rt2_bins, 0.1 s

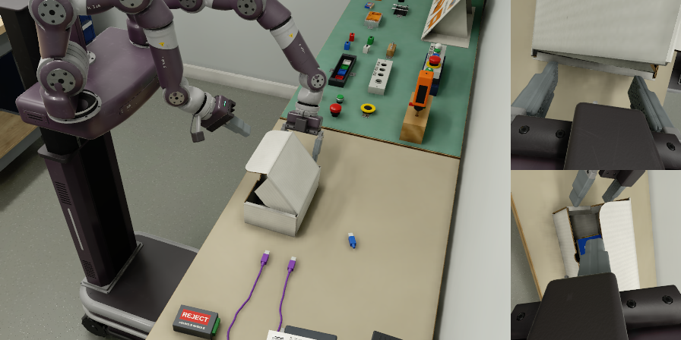R 422 22 206, 66 39 -65, 70 -1 71, 0. L 547 116 82, 0 -45 -89, -100 0 0, 89. Base. Camera 855 -1011 1059, -27 70 -66, 93 36 0

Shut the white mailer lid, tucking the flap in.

0 130 128 130 128 128 128 254 128 128 127 128 128 128 12 128 128 128
